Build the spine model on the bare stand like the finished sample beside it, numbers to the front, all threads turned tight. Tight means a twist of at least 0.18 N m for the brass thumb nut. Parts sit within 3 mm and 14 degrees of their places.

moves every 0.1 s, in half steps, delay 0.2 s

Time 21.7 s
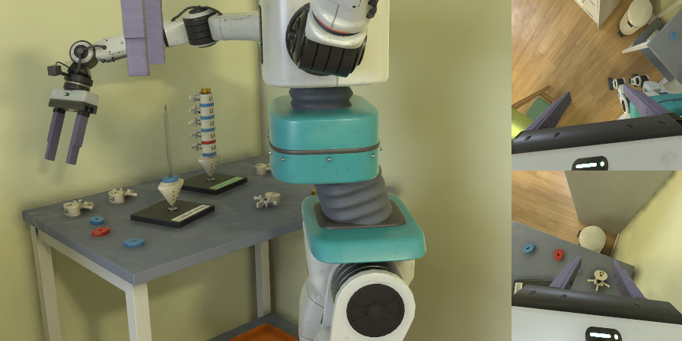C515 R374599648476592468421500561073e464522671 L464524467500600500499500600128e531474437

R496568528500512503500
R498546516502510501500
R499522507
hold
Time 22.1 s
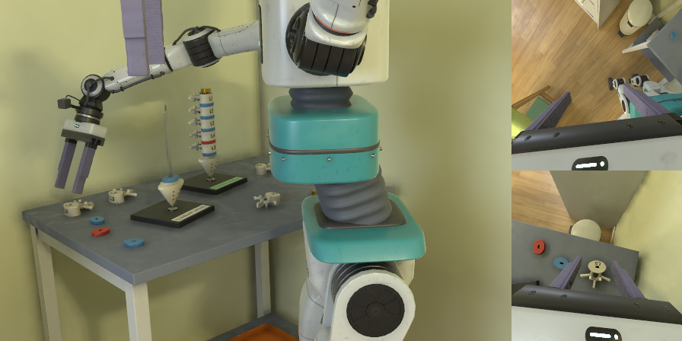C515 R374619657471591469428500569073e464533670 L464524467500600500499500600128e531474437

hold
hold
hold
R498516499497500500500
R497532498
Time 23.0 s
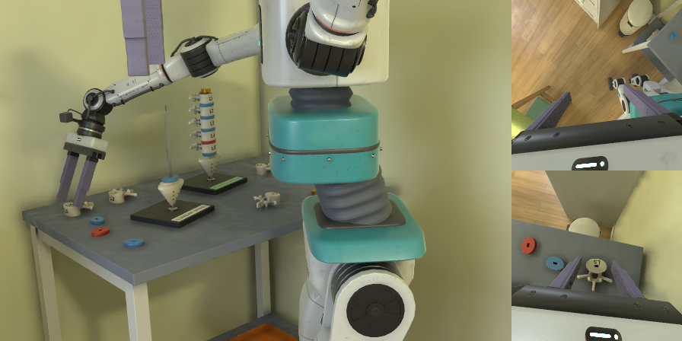C515 R374627658470590469430501571073e463539665 L464524467500600500499500600128e531474437

hold
hold
R500500500
hold
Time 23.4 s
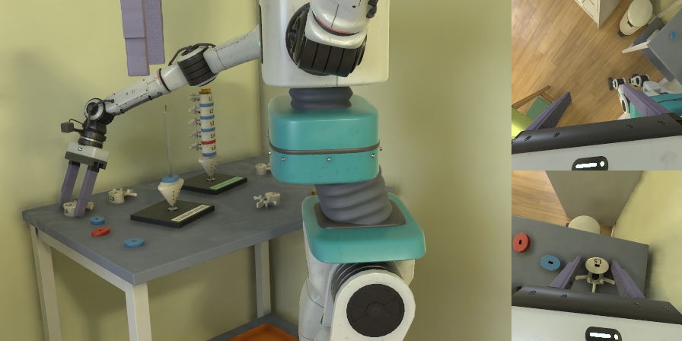C515 R374632658470590469430501571073e461542661 L464524467500600500499500600128e531474437

R500500500500500500460
R500500500500500500460
R500500500500500500460
hold
R500500500500500500460
R500500500500500500490
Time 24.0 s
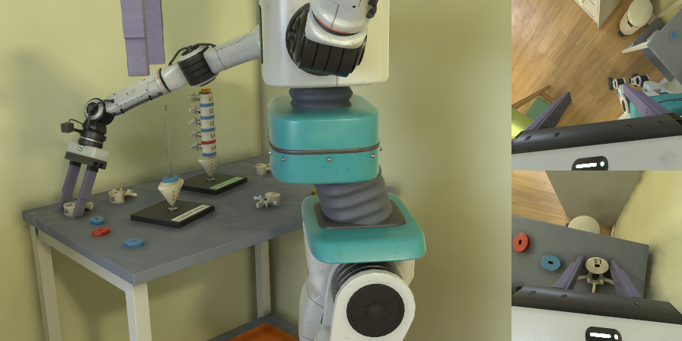C515 R374632658470590469430501571054e461542662 L464524467500600500499500600128e531474437

R500496500500500500490
R500472500500500500490
R503444502502496501500
R522418514500476500500
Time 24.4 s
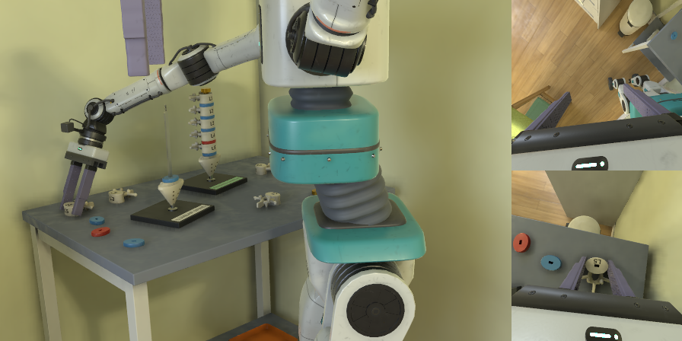C515 R374631658470590470430501571051e461542662 L464524467500600500499500600128e531474437

R544402529498454499500
R562398535498446499500
R576404533500444500500
R584406529500442500500e538446542
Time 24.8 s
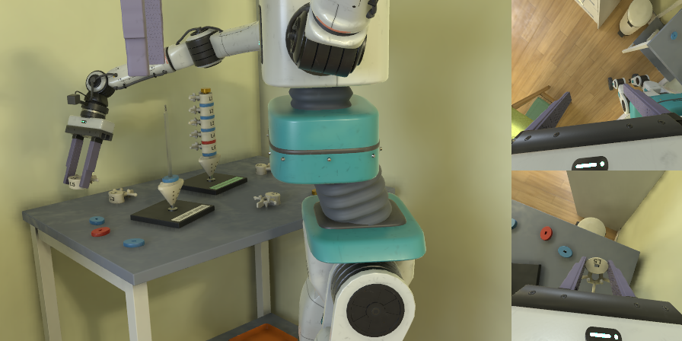C515 R380613662477590464415500553051e466532671 L464524467500600500499500600128e531474437

R590408521498442499500e535452537
R591410513500442497500
R595412505500440497500
R596414493500438497500
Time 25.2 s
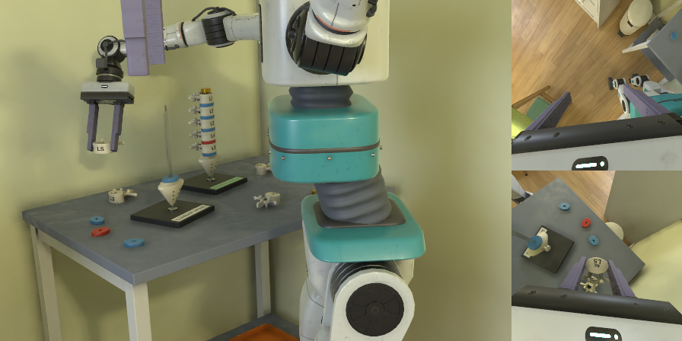C515 R398592668493591458401499513051e475521681 L464524467500600500499500600128e531474437

R596416481498438499500
R594418469498436499500
R595422459500434497500
R589432447500434497500
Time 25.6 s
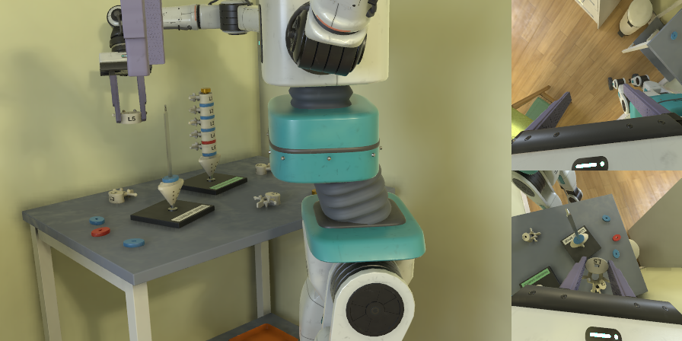C515 R419574666512591460405499468051e485515688 L464524467500600500499500600128e531474437

R581444441500436497500
R564464446500444497500e501486498
R544482453497452498500e492486494
R524498468497464498500
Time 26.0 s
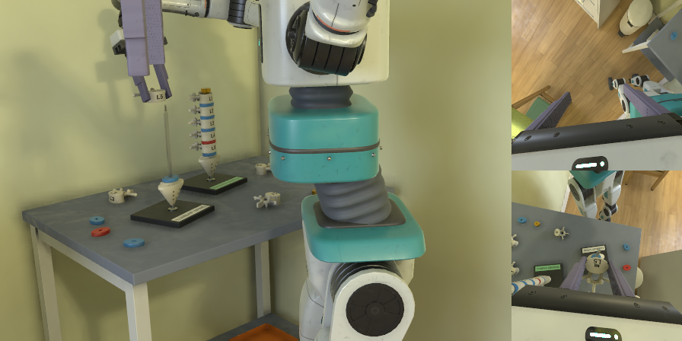C515 R437560654529591472431500428051e490511690 L464524467500600500499500600128e531474437

R512508484498478499500
R505506494500490500500
R501502498
hold
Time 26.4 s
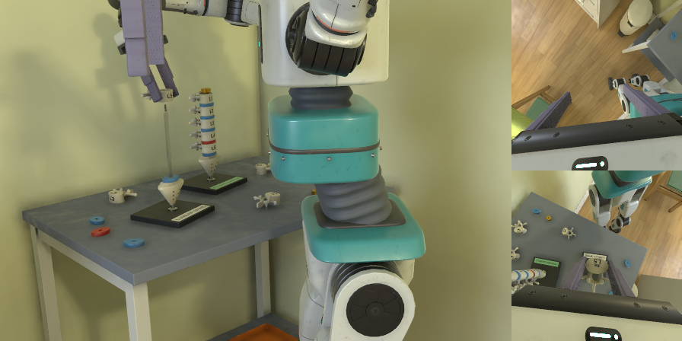C515 R442560649536591478449500414051e488510689 L464524467500600500499500600128e531474437

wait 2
R500502500
R500504500500500497500
R500508500
R500510500
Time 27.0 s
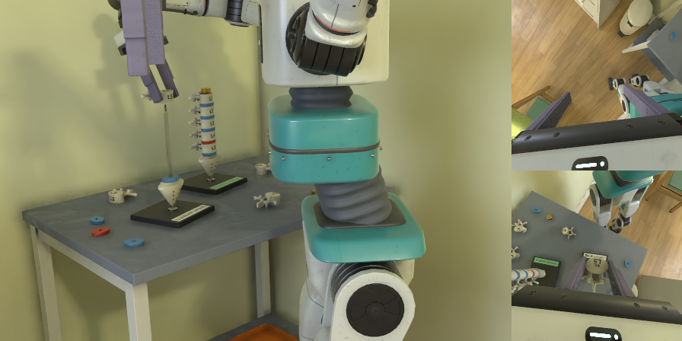C515 R442561649536591479450500414051e488510689 L464524467500600500499500600128e531474437

R500510500
R500510500
R500512500
R500512500
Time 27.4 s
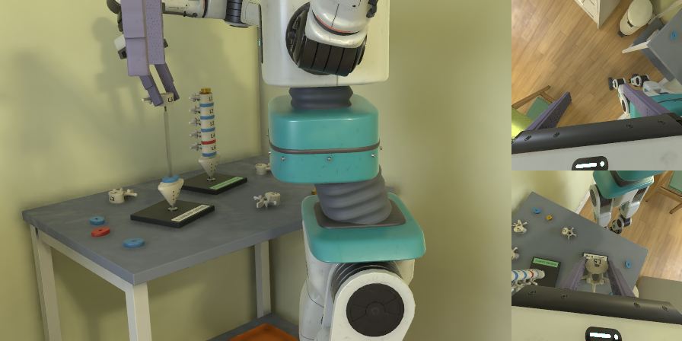C515 R443562648537590479450500414051e487510689 L464524467500600500499500600128e531474437

R500510500
R500510500
R498510499
R498510499
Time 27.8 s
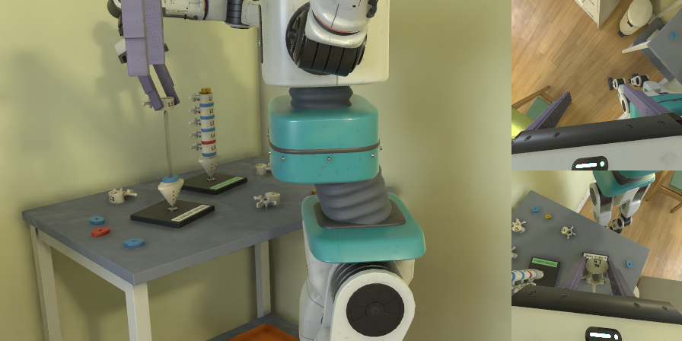C515 R443565648537590479450500414051e487511689 L464524467500600500499500600128e531474437

R500512500
R499510502
R499506502
hold
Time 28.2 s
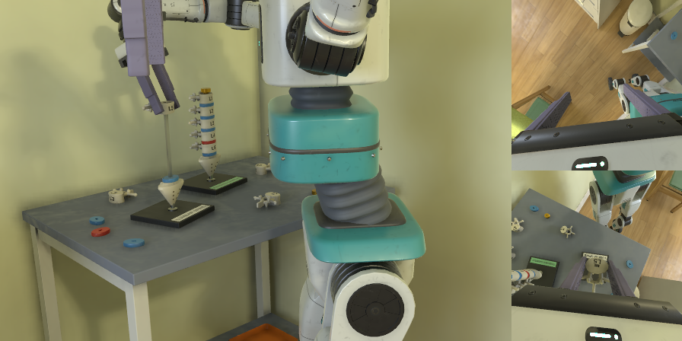C515 R443568648537590478450500414051e488512689 L464524467500600500499500600128e531474437

hold
hold
R499516502
R500532500
R500550500
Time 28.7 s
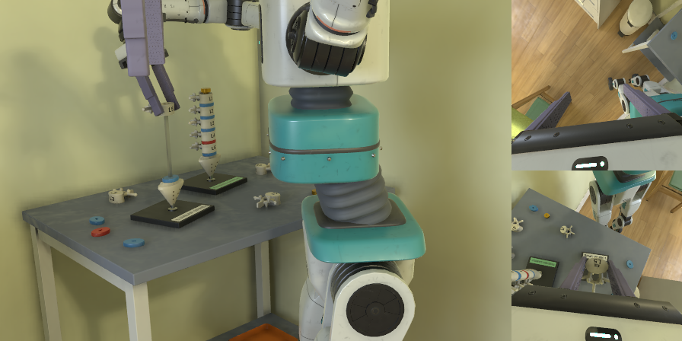C515 R443568648537590478450500414051e487512689 L464524467500600500499500600128e531474437

R500562500
R500568500
R499568502
R500568500e495510496
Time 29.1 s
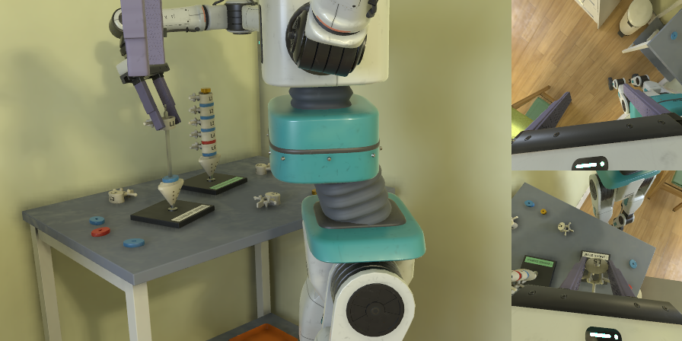C515 R443578648537590479450500414051e487515690 L464524467500600500499500600128e531474437

R500568500
R500562500
R500556500
R499546502
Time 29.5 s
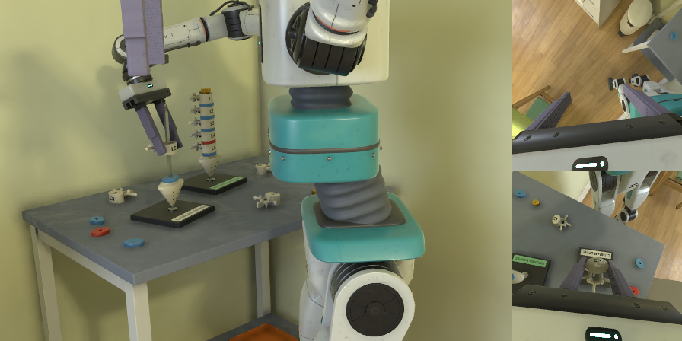C515 R443594648537590478450500414051e486519689 L464524467500600500499500600128e531474437

R499536502
R500526500
R500516500500500500518
R500508500
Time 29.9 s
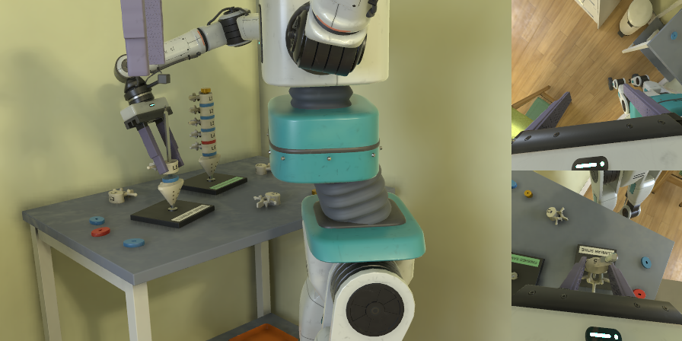C515 R443605648537590478450500414051e485522688 L464524467500600500499500600128e531474437

hold
hold
hold
hold
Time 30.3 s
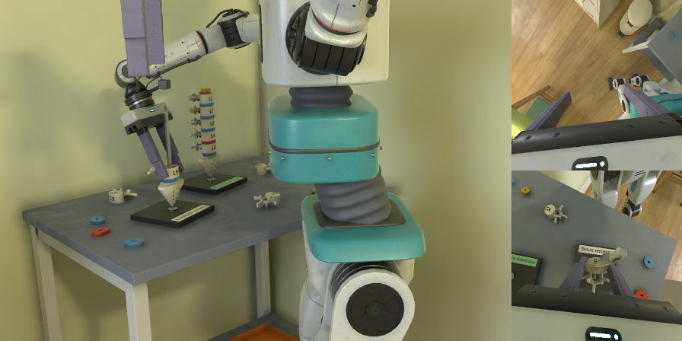C515 R443607648537590478450500414051e484523688 L464524467500600500499500600128e531474437

hold
hold
R500472500
R500440500
R500408500
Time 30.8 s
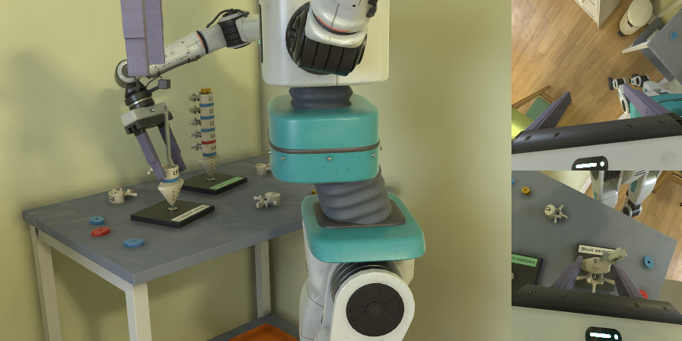C515 R443606648537590479450500414069e484523688 L464524467500600500499500600128e531474437

R500388500
R500378500e506464502
R501376498e503464500
R500380500498506499500e501468498
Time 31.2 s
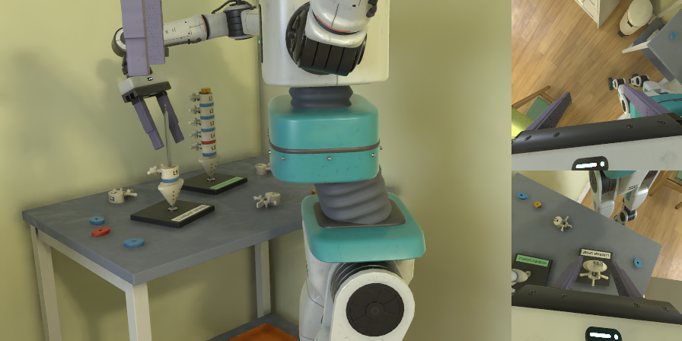C515 R442585648537591478450500414069e487518690 L464524467500600500499500600128e531474437

R498390499498516499500e506468499
R495416496500538497500e516480505
R492446494500560497500e530496513
R488470493500572500500e539502518
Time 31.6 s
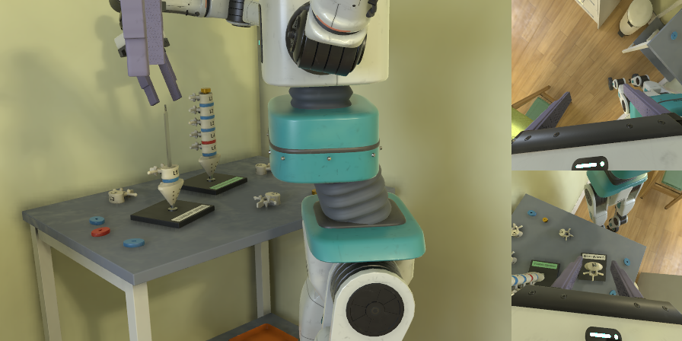C515 R442559648534591475441499419069e489510690 L464524467500600500499500600128e531474437

R485486491500572500500
R483496487498572499500
R480504487498572499500
R480510487500572500500
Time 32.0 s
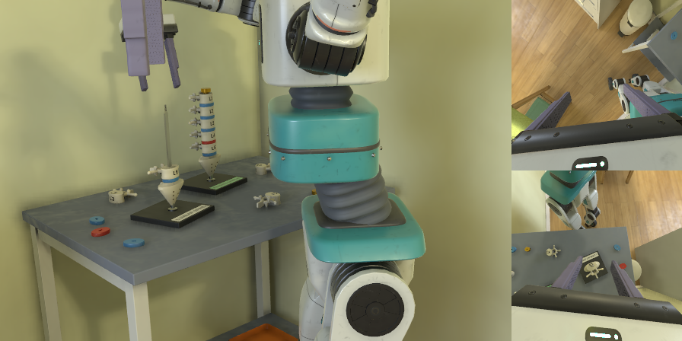C515 R439553646517590461408500460069e497510693 L464524467500600500499500600128e531474437

R478514486500572500500
R478516486500572500500
R478520486500572500500
R477524484498572499500
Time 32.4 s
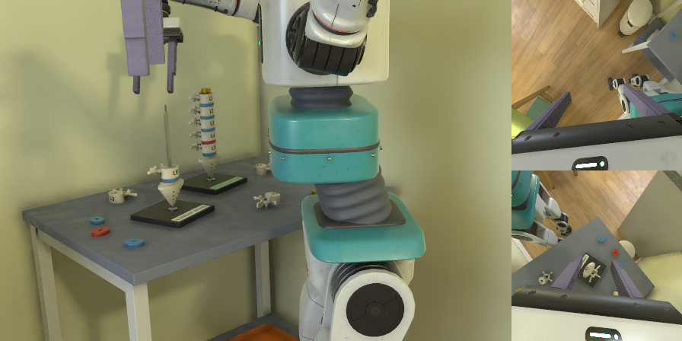C515 R435556643493590458401500515069e506514696 L464524467500600500499500600128e531474437

R477526484498572499500
R477530484500574500500
R477532484500574500500
R477532484500572500500
